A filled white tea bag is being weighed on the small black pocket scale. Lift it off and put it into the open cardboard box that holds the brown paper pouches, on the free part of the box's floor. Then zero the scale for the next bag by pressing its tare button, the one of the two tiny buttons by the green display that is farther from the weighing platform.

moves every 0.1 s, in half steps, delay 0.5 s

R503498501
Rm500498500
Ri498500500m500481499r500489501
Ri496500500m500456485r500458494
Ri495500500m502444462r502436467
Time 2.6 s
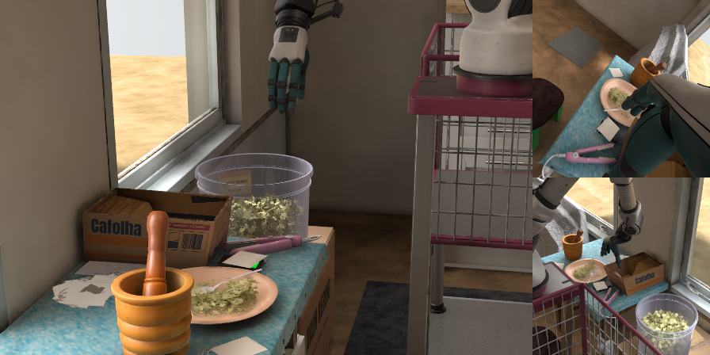C516 R512580668500600500476500403096t515488623i521606624m504606625r487607622e561446700

Rm502457456r503447447
Ri498500500m502481467r502475456
Rr501496477
Rm500499494r500499493
Rt500501500i499499500m500500496r500500495
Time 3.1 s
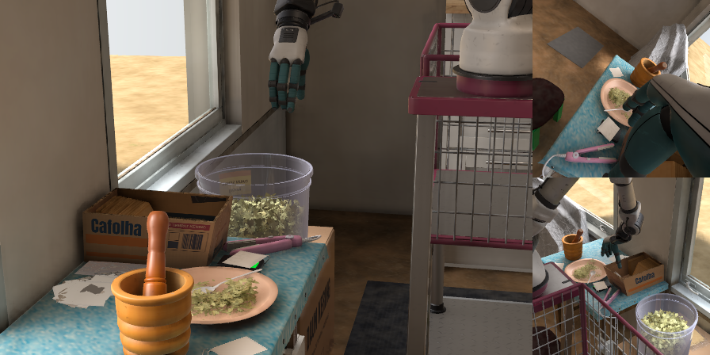C516 R512580668500600500476500403087t515488623i518605624m504574618r487579621e561446700

R496504491501502502500t500512501i499489501r500501496
R487514475502506506500t500509501
R479528455502510510500t500508501i500492501
R471538441504514514500t500503500
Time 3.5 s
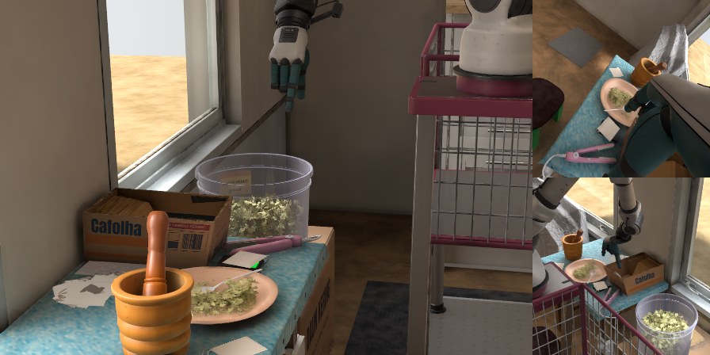C516 R512580668500600500476500403072t515488623i516605624m506544578r490540571e561446700

R466546430504516516500t500509501i500491501m500500498r500500499
R465550426507518517500t500502500i500499500m500500499r500499500
R464550424507518517500t500511501i500489501m500500498r500500499e474664630
R463548422505518517500t500501500i500501500m500500501r500500501e463688613
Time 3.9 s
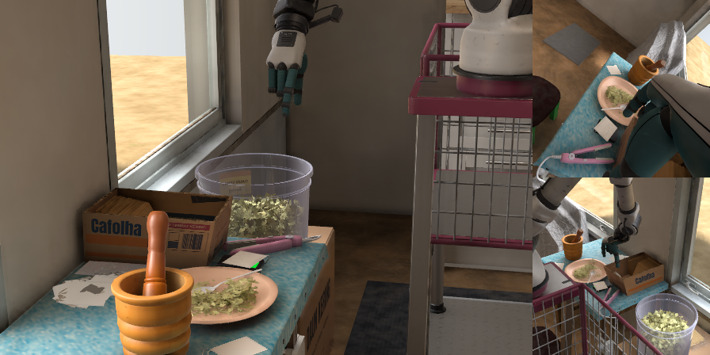C516 R509583665498600501474501404057t515497624i515595625m506544575r490540566e560447701

R459550424505518517500t500499500i500502500e449694576
R462558429505516517500i500506499
R471566441504512514500
R480572457e453630496
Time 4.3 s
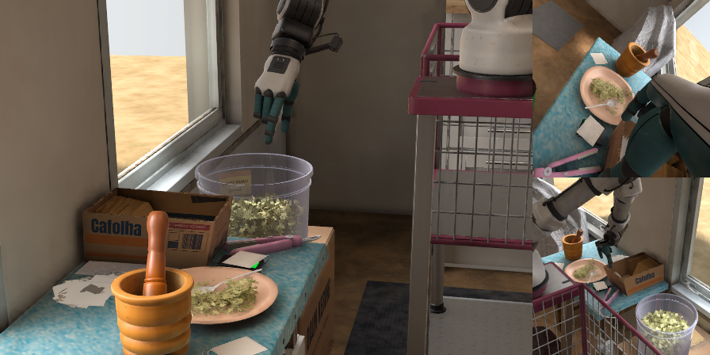C516 R502593650489599506463502407050t515503625i515590626m506544574r490540566e555462715

R486566471500502504500e466602492
R490554482e478574494
R495530489e487544495
R500512496
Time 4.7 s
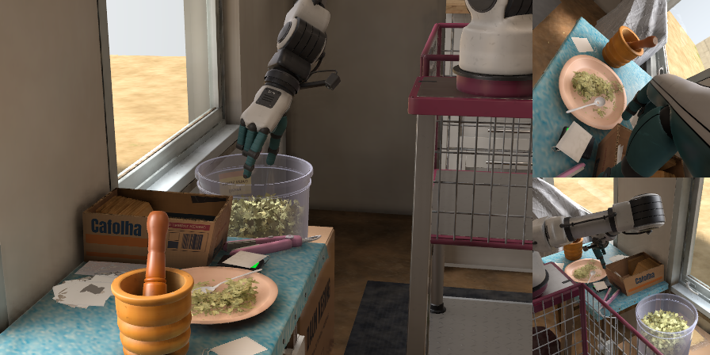C516 R494605636480597512452501412050t515503625i515591626m506544574r490540566e544499731

hold
hold
hold
hold
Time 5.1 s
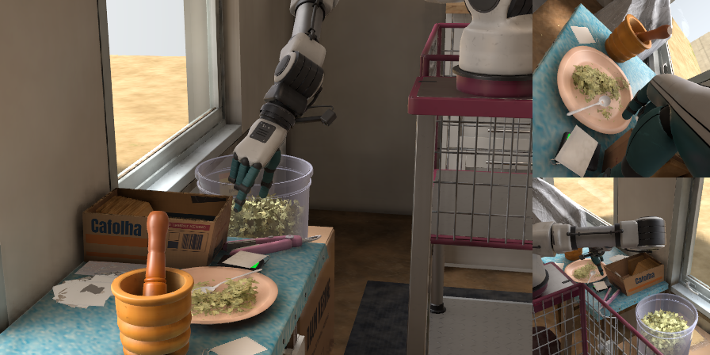C516 R491618630478597513451500413051t515502625i515592625m506544574r490540566e537520730

hold
R502494504
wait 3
R504506498503506503500
R504516498505512507500
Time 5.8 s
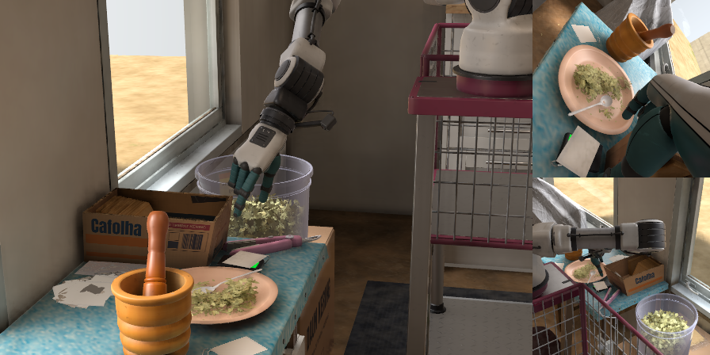C516 R490619629477597513451500413051t515502625i515592625m506544574r490540566e536523730

R505528496506518510500e497576497
R505536496509522511500e497592493
R507542495510526513500e492600482
R505544496510526513500e490594476
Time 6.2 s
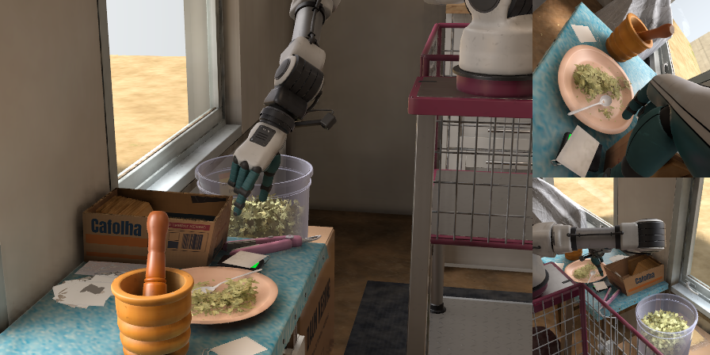C516 R490619630477597513451500413051t515502625i515592625m506544574r490540566e536522730

R498548496509520511500e491582473
R493554499508514508500e494568476
R490552502e499550483
R491544504501502502500e502536490
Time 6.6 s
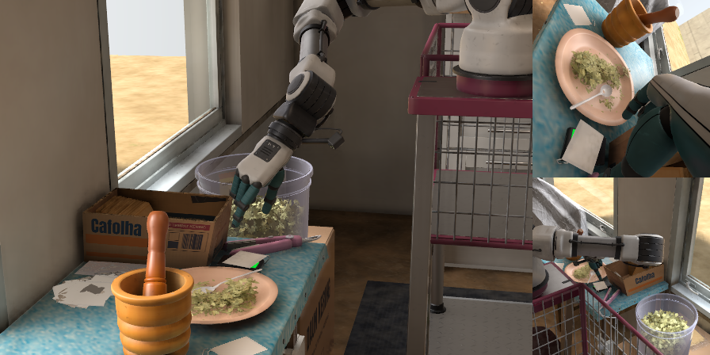C516 R491625629473594521439501421051t515502625i515592625m506544574r490540566e536536729

R494532502
R498524501
R501512502
hold
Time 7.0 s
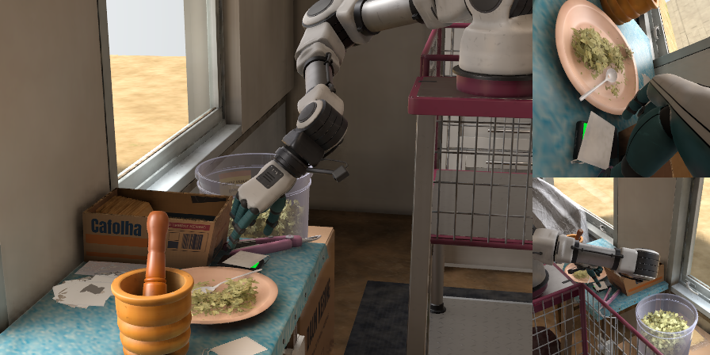C516 R490636629471591530429501429051t515502625i515592625m506544574r490540566e534552724

hold
hold
Rt500499500i500499500
Rt500503500i500495500
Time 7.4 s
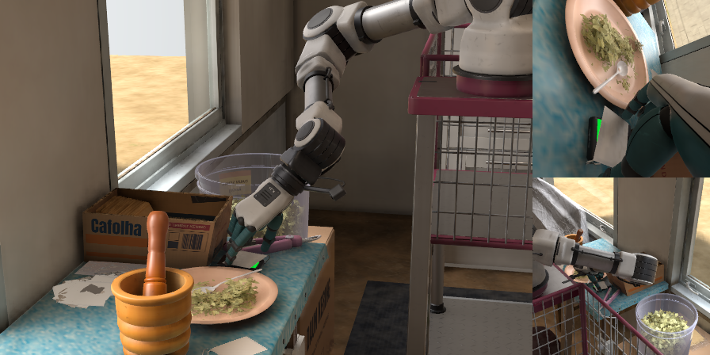C516 R488643629470591530429500429051t515502625i515592625m506544574r490540566e535558723

hold
Ri500495500
Rt500503500
hold
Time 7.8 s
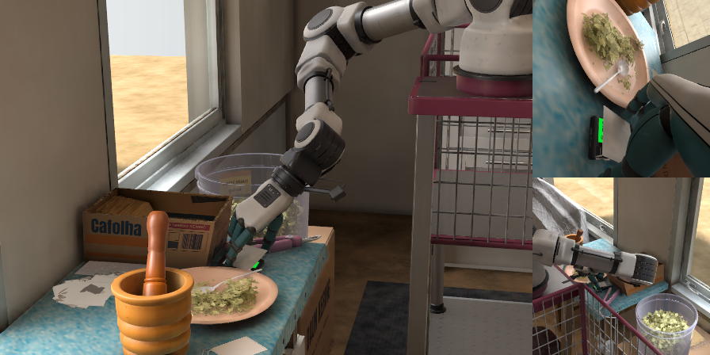C516 R488643630470591530429500429051t515502625i515592625m506544574r490540566e535558723

Rt500501500i501497500m500500499r500500499
Rt500501500m500500498r500500498
Ri500498500m500499500r500500499
Rt500502500i500497500m500500499r500500499
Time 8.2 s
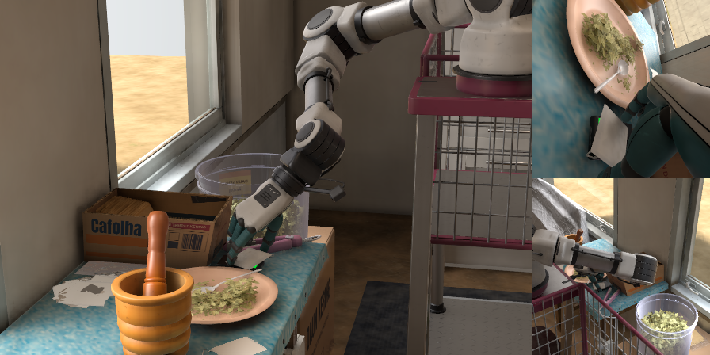C516 R488643630470591530429500429046t515505625i515587625m506544574r490540566e535558723

Rm500500498r500500499
Rr500500498
Rt500502500i500498500
R503488501
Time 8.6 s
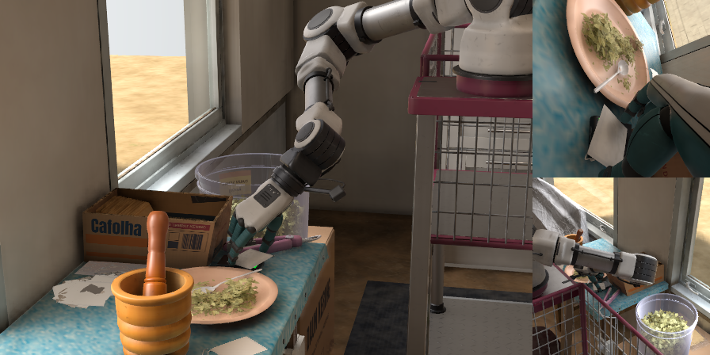C516 R488643630470591530429500429043t515506625i515585625m506544573r490540565e535558723

R504472500t500501500e499488503
R510452498e498476505
R520434496t500499500i500504500m500500503r500500503e495466509
R522416495e492450508
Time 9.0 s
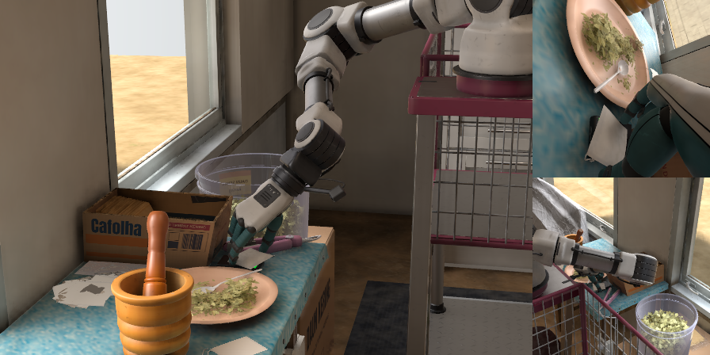C516 R488643630470591530429500429041t515507625i515583625m506544571r490540564e535558723

R516400497e489434509
R498396505e492420512
R473402518497502499500e501412517
R445430534496504495500e513422521
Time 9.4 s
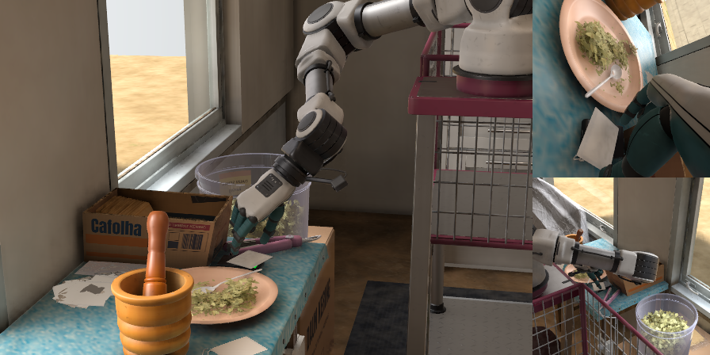C516 R490637629470591530429500429040t515508625i515582625m506544571r490540563e535555724

R422466548495504493500e519444520
R409488558493506494500e519458518
R406496559493506494500e514466512
R409496556494506496500e507472506
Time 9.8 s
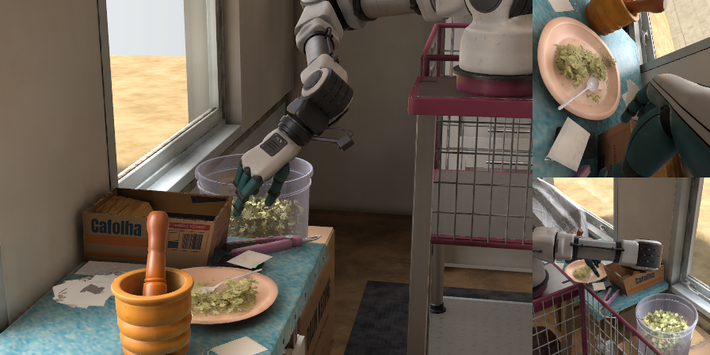C516 R491617629470591530429500429042t515508625i515586625m506544574r490540566e533543726

R414496554494504496500e500474500
R428498545494504496500e497478497
R444498537495504498500e496484495
R465496521e496492495
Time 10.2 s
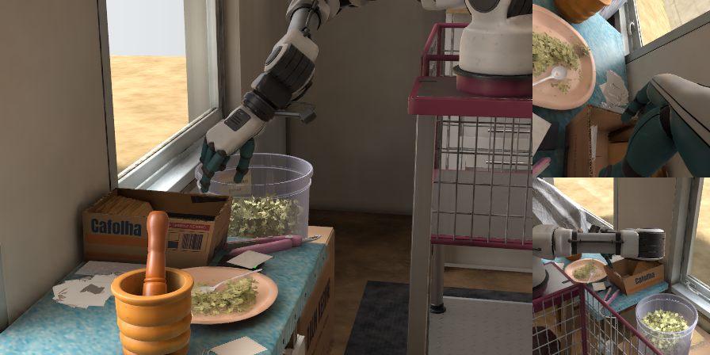C516 R475611639476593527427501432042t515508625i515586625m506544574r490540566e536529730

R487496510
hold
hold
hold
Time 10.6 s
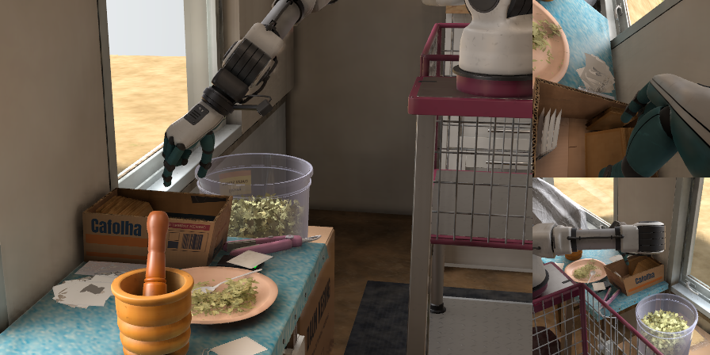C516 R458611648480595524425501434042t515508625i515586625m506544574r490540566e536524730

hold
hold
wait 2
R523498488499496498500t500494500i500506500
R547498474497490499500e507502506
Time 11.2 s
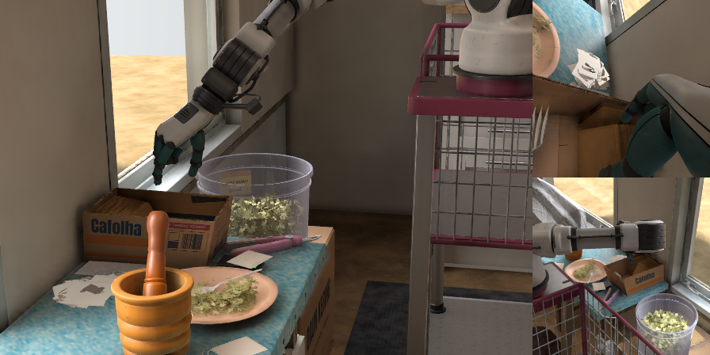C516 R455611650480595524424500435042t515508625i515586625m506544574r490540566e536522729

R570496460497486497500e511508511
R584496452497484497500e511510511
R591496444496482495500e508508508
R596500444496480495500e507512506
R593510452497484497500e507526506
R586522462497490499500e507542506
R567528474e506548504
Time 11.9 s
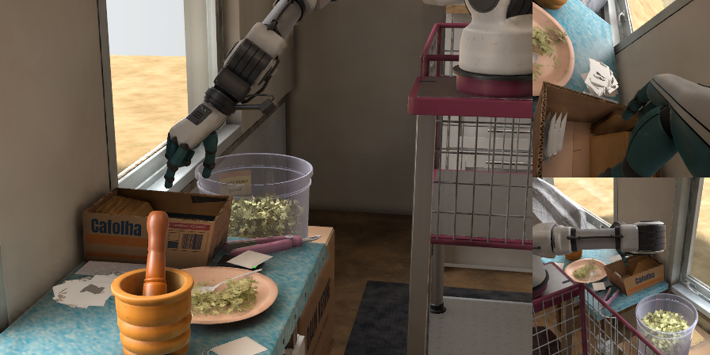C516 R463611645480596521428500431050t515502625i515591625m506544574r490540566e537523731

R548528484499498498500e505544502
R526516495e504526500
R511504500
hold
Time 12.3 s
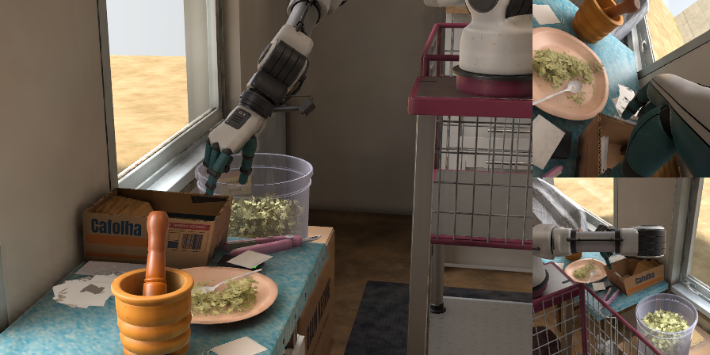C516 R482612634479596517437500422051t515502625i515591625m506544574r490540566e539526732

hold
hold
hold
hold
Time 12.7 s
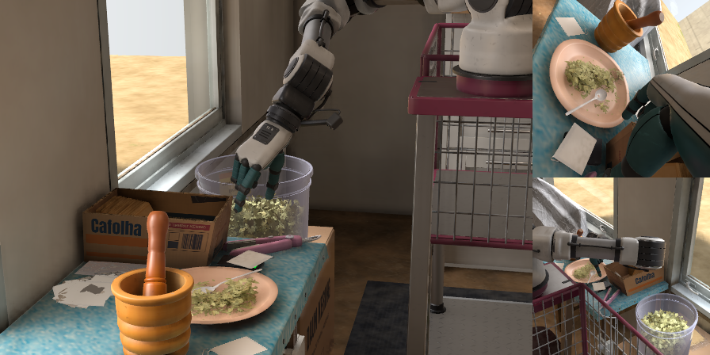C516 R492618630480597516439500421051t515502625i515591625m506544574r490540566e541535733

R499496503
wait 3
R503514497504506505500
R502534495508512510500e489564483
R502554488513518514500e484596472
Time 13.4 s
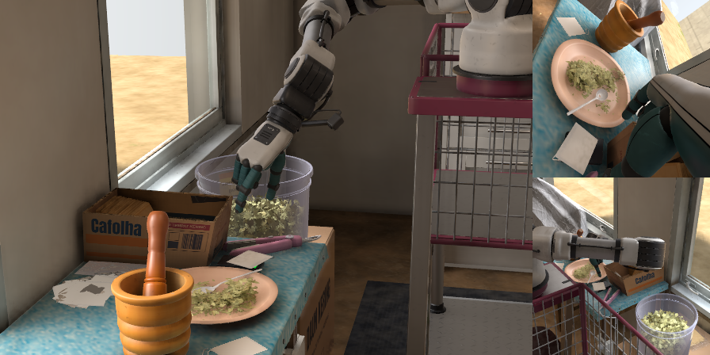C516 R492618631480597516439500421051t515502625i515591625m506544574r490540566e541535733

R500564489516520517500e482606462
R498568490513518516500e478582459
R496568495508512510500e471540462
R496556500504504505500e478518473
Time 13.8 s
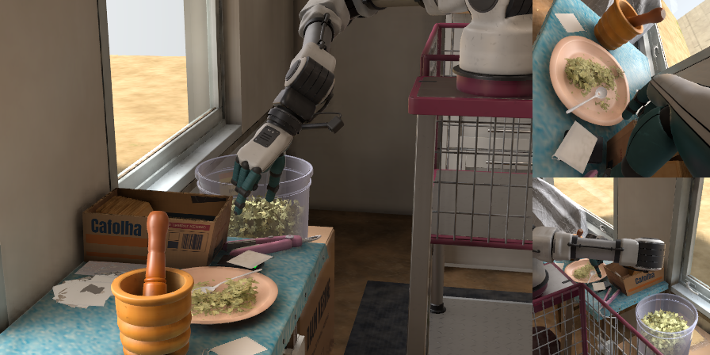C516 R492620630478596518437500422051t515502625i515591625m506544574r490540566e540536733

R496542502
R499530503
R501522502e492502490
R501512502e490496491
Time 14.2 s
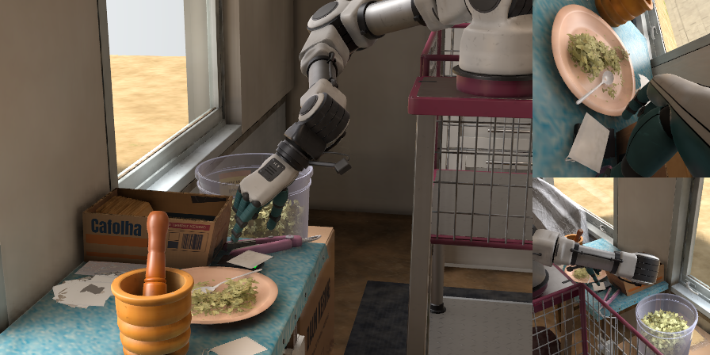C516 R491633629472591529428500431051t515502625i515591625m506544574r490540566e537555726

hold
R503498501
hold
hold
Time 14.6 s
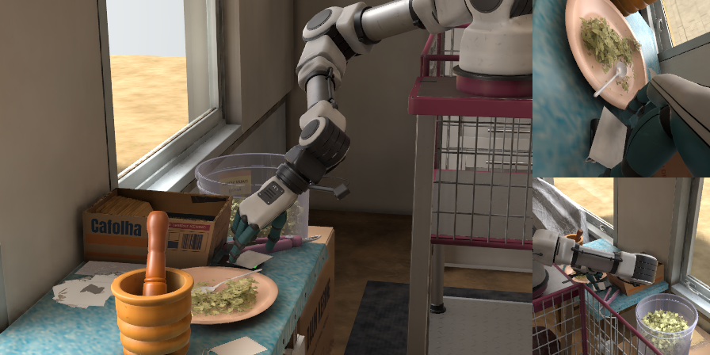C516 R490642629471591531427500432051t515502625i515591625m506544574r490540566e534558722

hold
hold
hold
hold
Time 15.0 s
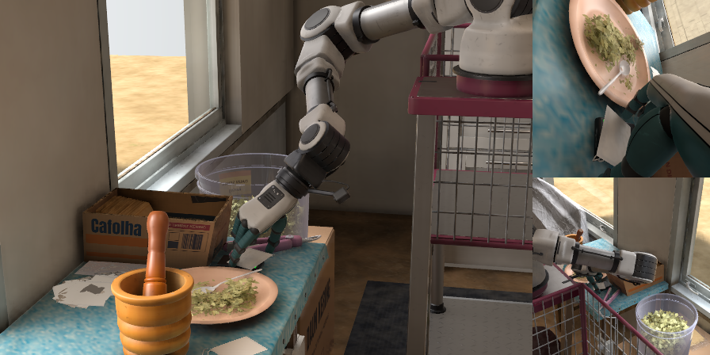C516 R490643629471591531427500432051t515502625i515592625m506544574r490540566e533557721

hold
R498498501
R496498500
hold
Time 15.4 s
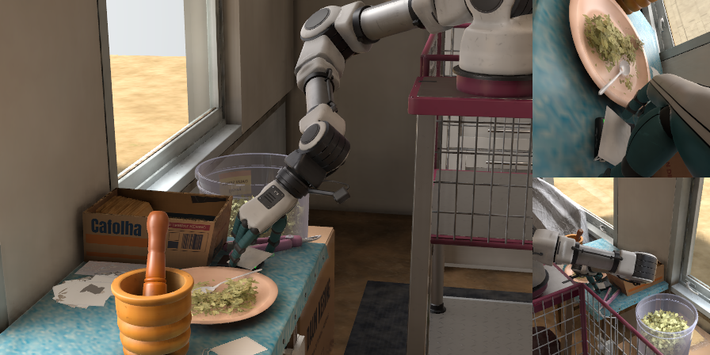C516 R490643629471591531427500432051t515502625i515592625m506544574r490540566e533557722

hold
hold
hold
R502500499t500503500i500495500
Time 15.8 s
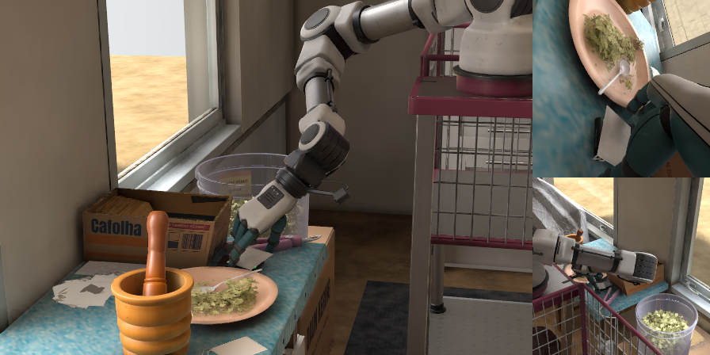C516 R490644629471591531427500432051t515502625i515592625m506544574r490540566e533557721

R501500497
Ri500495500
Rt500503500i500496500
R501498502i500497500
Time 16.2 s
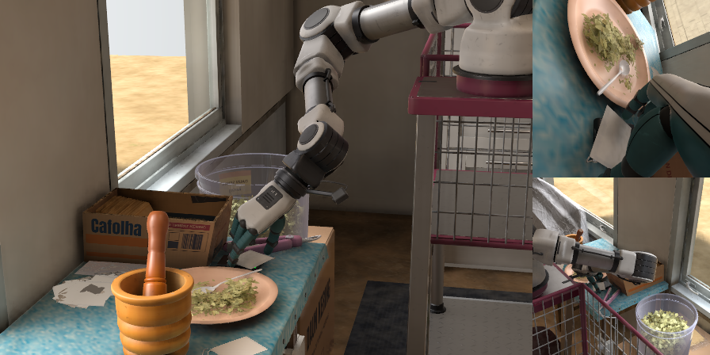C516 R490644629471591531427500432051t515502625i515592625m506544574r490540566e533557721

R501496502t500503500
R503482501t500503500
R506462500e497482503
R516440497t500499500e496470506
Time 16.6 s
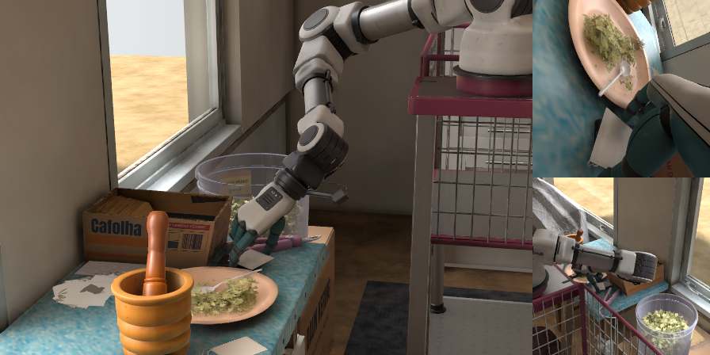C516 R489644628471591531427500431046t515504625i515587625m506544574r490540566e532558721

R523422497t500501500i500496500m500500499r500500499e495460509
R520404496m500500498r500500498e490442508
R509394501m500500497r500500497e490426508
R484398513t500502500i500498500e498412516
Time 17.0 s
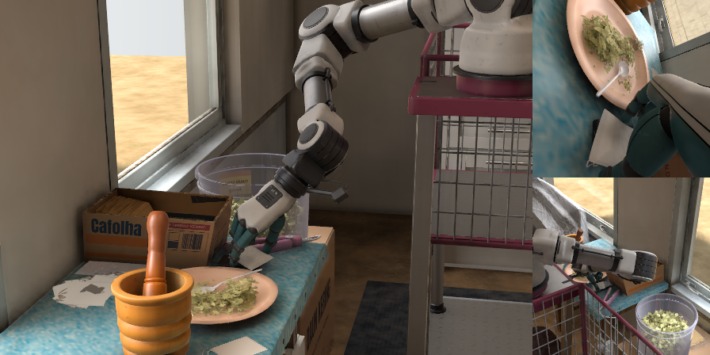C516 R490642628471591531427500431043t515506625i515585625m506544574r490540566e532557721

R457414527497498497500t500502500i500498500m500500498e512408523
R430448540496496495500t500502500i500498500e522422527
R411478552495494493500t500502500i500498500e526440526
R401494559493492494500e521450519
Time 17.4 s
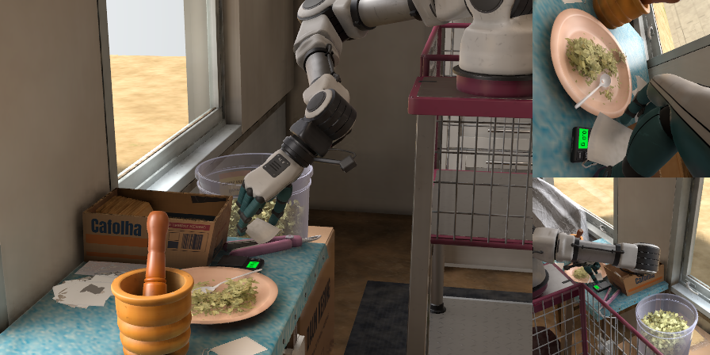C516 R493626628471591530427500432041t515507625i515582625m506544573r490540565e532548723

R403496558491492495500e513454510
R407498557493494494500m500500501e502454499
R414498554494494496500r500500501e494456490
R433498541495494498500e490464487
